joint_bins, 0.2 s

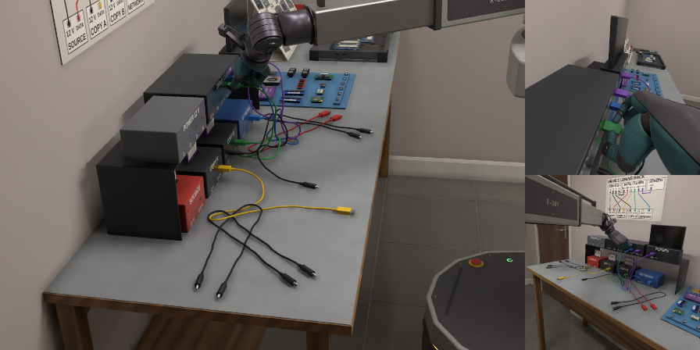R joints -40 87 258 -44 -84 137, 746 390 188, 50 13 -85, 14 -99 -7, 0, tips 16 35 104, 19 61 104, 7 32 73, -8 29 67, -17 31 58. Torso joints 697. Base. Camera 2 1821 777, 38 -80 -46, -91 -41 -4

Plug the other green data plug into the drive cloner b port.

128 128 128 128 128 128 20 127 119 130 127 136 131 128 128 133 128 129 134 127 128 133 128 128 128 128
